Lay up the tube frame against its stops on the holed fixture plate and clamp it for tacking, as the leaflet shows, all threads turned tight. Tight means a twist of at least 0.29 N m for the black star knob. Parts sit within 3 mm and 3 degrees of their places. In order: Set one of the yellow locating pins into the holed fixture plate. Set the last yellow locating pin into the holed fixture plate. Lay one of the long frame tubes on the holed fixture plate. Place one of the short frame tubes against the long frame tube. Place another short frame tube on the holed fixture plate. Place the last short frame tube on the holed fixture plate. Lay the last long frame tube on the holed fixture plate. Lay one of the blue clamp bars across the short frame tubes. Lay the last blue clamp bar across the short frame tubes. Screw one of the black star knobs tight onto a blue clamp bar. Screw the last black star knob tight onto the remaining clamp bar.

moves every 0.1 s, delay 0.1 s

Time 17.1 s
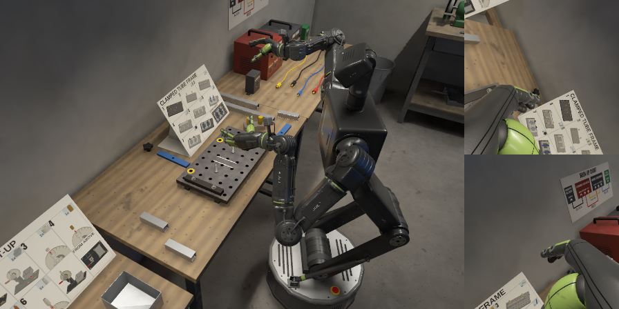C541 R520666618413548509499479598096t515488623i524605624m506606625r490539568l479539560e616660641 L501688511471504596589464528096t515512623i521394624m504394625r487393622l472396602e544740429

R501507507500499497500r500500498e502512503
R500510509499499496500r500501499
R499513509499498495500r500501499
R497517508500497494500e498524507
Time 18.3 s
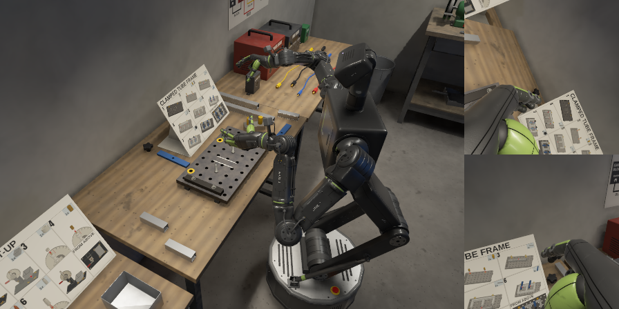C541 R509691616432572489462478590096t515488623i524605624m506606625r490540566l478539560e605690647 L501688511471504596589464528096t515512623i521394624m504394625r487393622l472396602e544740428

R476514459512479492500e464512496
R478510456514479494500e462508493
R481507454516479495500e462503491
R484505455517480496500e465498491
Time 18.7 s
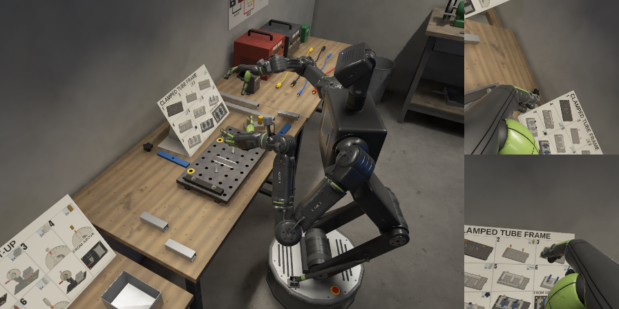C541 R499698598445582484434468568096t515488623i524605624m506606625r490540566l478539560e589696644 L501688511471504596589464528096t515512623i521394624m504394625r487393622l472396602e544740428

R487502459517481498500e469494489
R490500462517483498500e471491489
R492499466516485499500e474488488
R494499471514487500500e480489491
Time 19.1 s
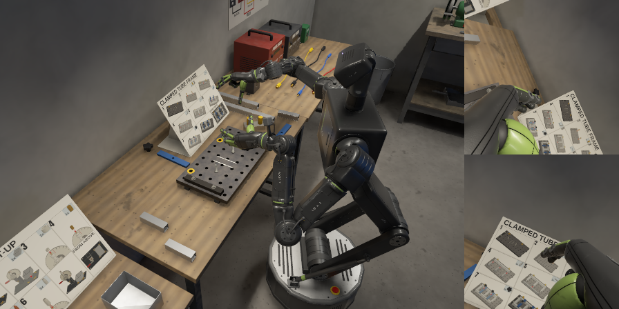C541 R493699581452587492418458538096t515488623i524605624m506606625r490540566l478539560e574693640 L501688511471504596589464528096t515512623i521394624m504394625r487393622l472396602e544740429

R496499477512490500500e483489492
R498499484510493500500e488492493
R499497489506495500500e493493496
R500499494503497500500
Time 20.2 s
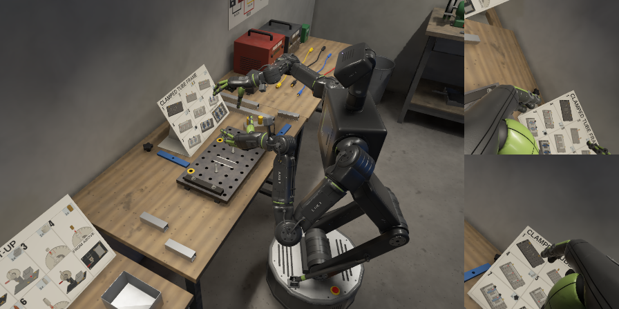C541 R491699572452588501413453516096t515488623i524605624m506606625r490540566l478539560e566688636 L501688511471504596589464528096t515512623i521394624m504394625r487393622l472396602e544740428

L501499499
R501498499
hold
R501499499t500503501i500496501m500496500
R503507503500503498500t500512501i500485501m500488500
R506517509500507496500m500488500
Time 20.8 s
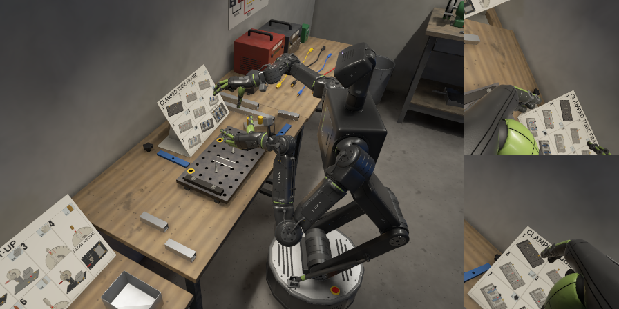C541 R491699572452588501413453516096t515488623i524604625m506606625r490540566l478539560e566688636 L501688511471504596589464528096t515512623i521394624m504394625r487393622l472396602e544740428

R509527514499511494500t500513500i500489500m500488500
R511535518499514492500t500511500i500489500m500488500
R514536521498515492500t500513500i500488500m500488500
R516534522498515492500t500513500i500489500m500488500
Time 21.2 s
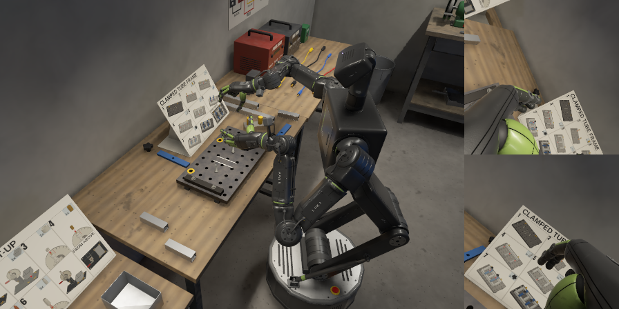C541 R495710578461592507413461530070t515504624i524588626m506590625r490540566l478539560e567691636 L501688511471504596589464528096t515512623i521394624m504394625r487393622l472396602e544740428

R519531523498515491500t500508500i500499500m500497500
R521530525497516491500t500501500i500498500m500498500e513504507
R524527526496516492500t500503500i500496500m500497500
R526523526496515492500t501517497i499488498m500489498r500500498l501500498
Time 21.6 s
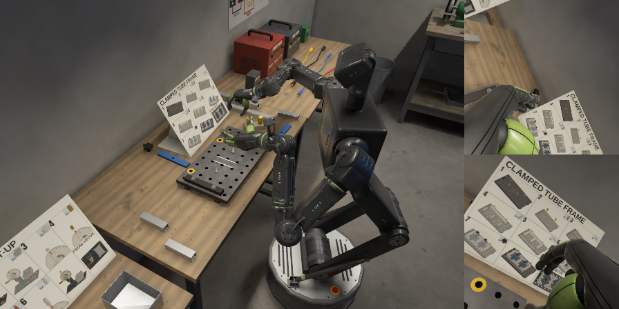C541 R503725588475596510418473551051t515515624i524580626m506581625r490540566l478539560e571695638 L501688511471504596589464528096t515512623i521394624m504394625r487393622l472396602e544740428

R529519528496515492500t500503500i500498500m500498500r501500500l501500500
R533516530496516492500t500498500i500503500m500501500r500500501
R535514530495515492500m500504501r500500501l500500501
R537513531495515493500
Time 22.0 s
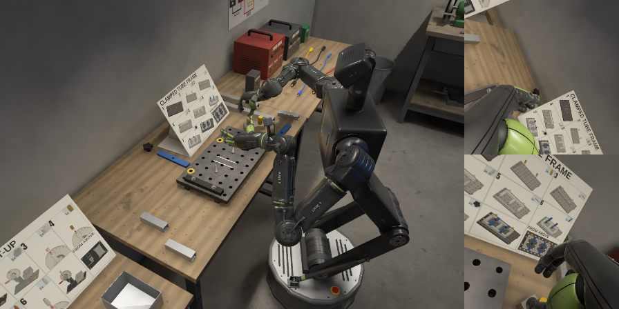C541 R516734601488599508430486570040t515521624i523574625m506576625r490540566l479539559e582695643 L501688511471504596589464528096t515512623i521394624m504394625r487393622l472396602e544740428

R535515530495514494500
R532518527495513494500
R523520518496509496500
R512520508498505498500
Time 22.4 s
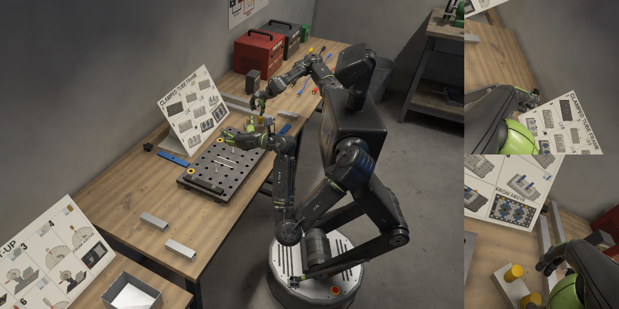C541 R529740612497600502443496582046t515517624i523577625m506578625r490540566l479539560e599692646 L501688511471504596589464528096t515512623i521394624m504394625r487393622l472396602e544740428

R504514502
hold
hold
hold
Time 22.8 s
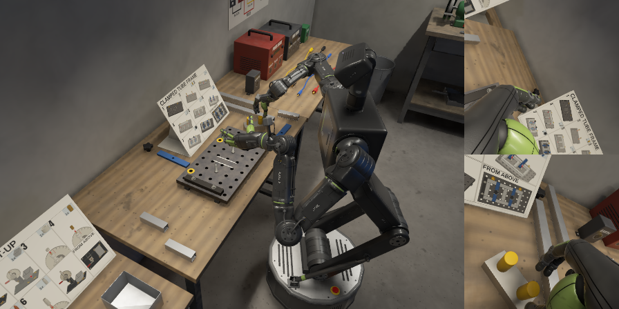C541 R534748616500600499449501586046t515517624i523577625m506578625r490540566l479539560e603692647 L501688511471504596589464528096t515512623i521394624m504394625r487393622l472396602e544740428

L501499499
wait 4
R500501498t500505500i500495500m500495500
R500505497
R501508497501500499500t500505500i500495500m500495500
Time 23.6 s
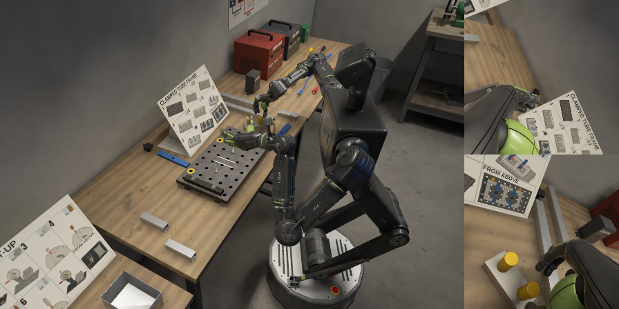C541 R534748616500600500449500586044t515518624i523576625m506577625r490540566l479539560e602692647 L501688511471504596589464528096t515512623i521394624m504394625r487393622l472396602e544740428

R502509497t500504500i500495500m500495500
R501510498i500495500m500495500
R501509499t500503500i500495500m500495500
R501506499t500503500i500495500m500495500
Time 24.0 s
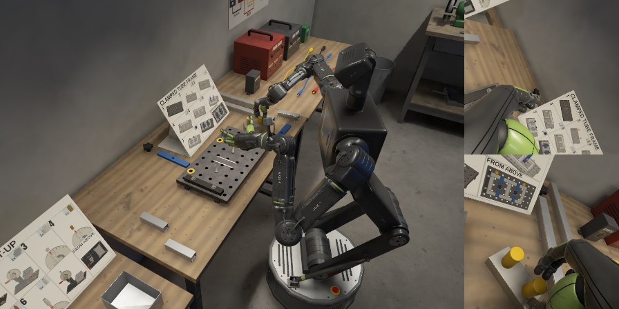C541 R534752615501600500449500586031t515523624i523569625m506570625r490540566l479539560e601693646 L501688511471504596589464528096t515512623i521394624m504394625r487393622l472396602e544740428

R501503499t500503500i500495500m500495500
Rt500504500i500495500m500495500
Rt500504500i500495500m501500500
Rt500504500i500495500m500501500
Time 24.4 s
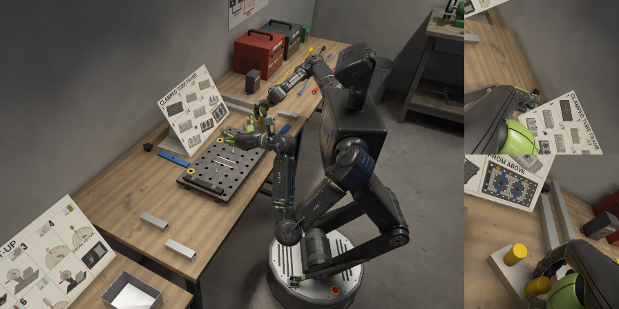C541 R534755615501600500449500586023t515527624i523563625m506565626r490540566l479539560e601694646 L501688511471504596589464528096t515512623i521394624m504394625r487393622l472396602e544740428

Rt499504500i500499500
Rt499500500i500498499m500498499
Rt500506498i499495498m500495498r500500499l500500499
R500498499t501511497i499492498m500493498r500500497l500500497
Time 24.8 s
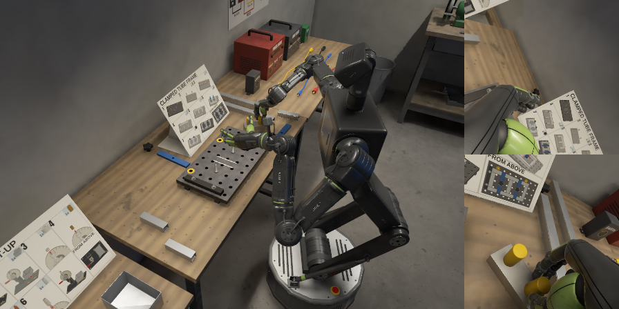C541 R534755615501600500449500586020t515529625i524562626m506565626r490540566l479539560e601694646 L501688511471504596589464528096t515512623i521394624m504394625r487393622l472396602e544740428

R500493499t501511497i499493498m500495498l501500497
R500485498r500500497
R497475495500499500500r500500497l501501497
R492467490500498500500
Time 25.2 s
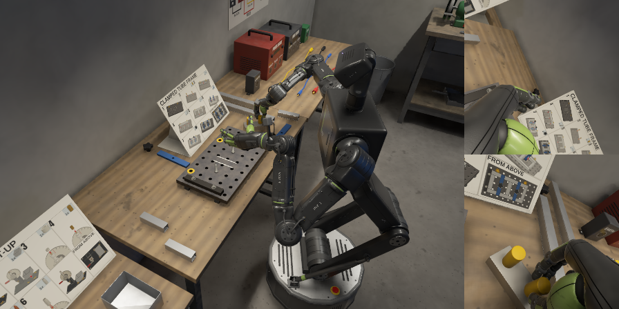C541 R534752615501600500449500586017t515530624i524560625m506563625r490540563l479539557e601694646 L501688511471504596589464528096t515512623i521394624m504394625r487393622l472396602e544740428

R481469481500496500500t502512497i499494498m500495499r500500497
R472476473500495500500t502514496i499493498m500494498r500500497l500500498e458505493
R466484468500494500500t502515496i498492498m499493498l500500498e451506489
R464488466500493500500r500501497l500500498e451505486
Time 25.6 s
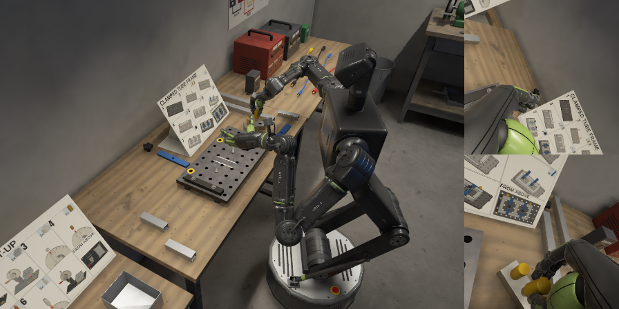C541 R526741608501600500445501583017t515530624i524560625m507563625r490540560l479540554e590695645 L501688511471504596589464528096t515512623i521394624m504394625r487393622l472396602e544740428

R463491467500493500500t502515495i498491497m499492497l500501498e453505482
R463492468500492501500e456505478
R462495468500492501500e460503478
R461498469500492501500r499501499l500501499e463502477
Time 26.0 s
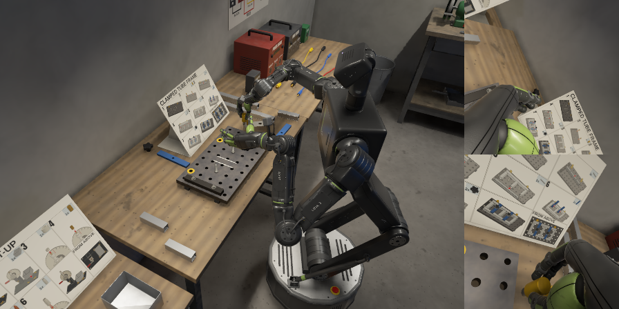C541 R510737594501600500436501577016t515530624i524560626m506563625r490541557l479541551e569697637 L501688511471504596589464528096t515512623i521394624m504394625r487393622l472396602e544740429

R459499471500492501500
R460503473500492501500
R463508476500492501500m500493497r500502499
R468512480500493501500
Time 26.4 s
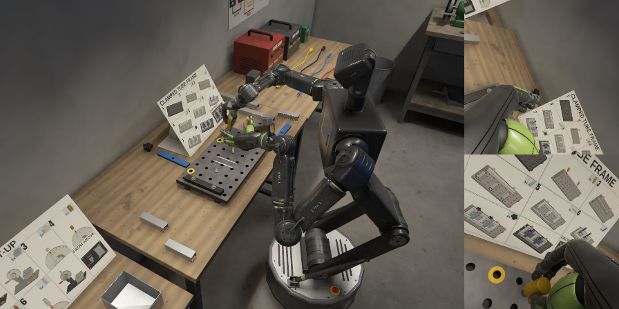C541 R492738582501600500427501569016t515530624i524560626m506562625r490542556l478542551e554698627 L501688511471504596589464528096t515512623i521394624m504394625r487393622l472396602e544740429

R480515487500496501500
R492515494500498501500
R499509499
hold
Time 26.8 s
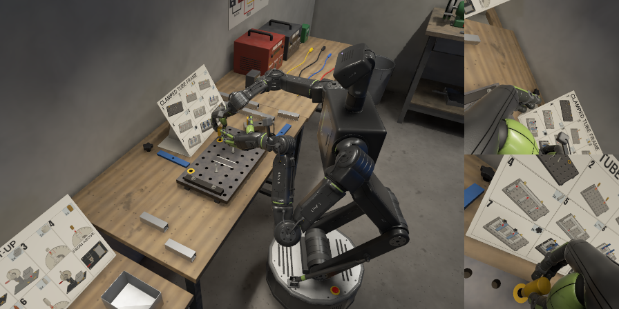C541 R482744576501600501423501563016t515530624i524560626m506562625r490543555l478542550e548701621 L501688511471504596589464528096t515512623i521394624m504394625r487393622l472396602e544740429

R501499500
hold
hold
hold
hold
